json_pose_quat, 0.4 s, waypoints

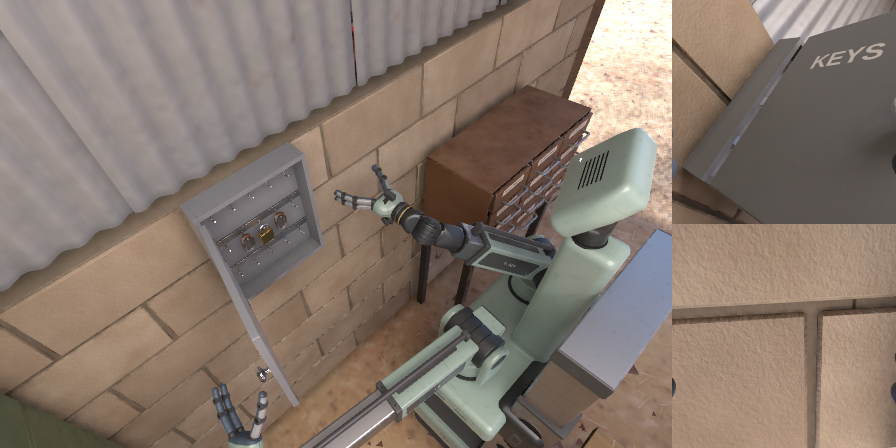R 503 156 1223, 99 5 10, -5 100 -1, 126, tips 0 -75 145, 12 74 146, -12 74 146. L 293 727 1092, 65 -46 60, -76 -48 45, 126, tips 0 75 145, 12 -74 147, -12 -74 147. Camera -136 674 1992, 55 -36 -75, -65 -75 -11
{"right": {"position": [0.503, 0.156, 1.223], "rotation": [0.740, -0.020, 0.672, 0.017], "gripper": 0.126, "thumb": [0.000, -0.075, 0.145], "index": [0.012, 0.074, 0.146], "middle": [-0.012, 0.074, 0.146]}, "left": {"position": [0.293, 0.727, 1.092], "rotation": [0.510, 0.445, -0.004, 0.736], "gripper": 0.126, "thumb": [0.000, 0.075, 0.145], "index": [0.012, -0.074, 0.147], "middle": [-0.012, -0.074, 0.147]}}

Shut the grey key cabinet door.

{"right": {"position": [0.502, 0.156, 1.223], "thumb": [0.000, -0.075, 0.146]}, "left": {"position": [0.258, 0.698, 1.195], "rotation": [0.666, 0.346, -0.049, 0.660]}}
